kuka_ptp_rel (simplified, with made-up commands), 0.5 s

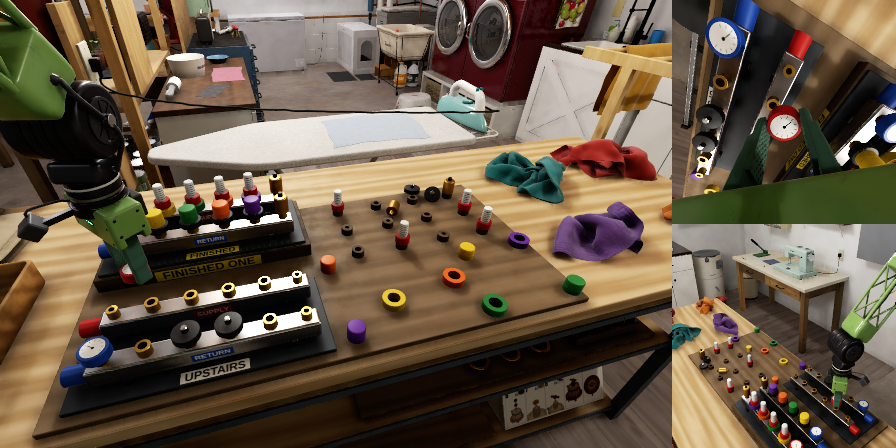R joints -12 19 125 0 36 34, 627 120 984, 0 0 -100, 38 93 0, 38. Torso joints 552. Base. Camera 302 -268 1367, 79 17 -59, 21 -98 0

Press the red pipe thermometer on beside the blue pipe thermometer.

PTP_REL {A1 -3.77, A2 0.05, A3 4.01, A4 0.19, A5 -4.21, A6 14.02}
GRIP(28.0)
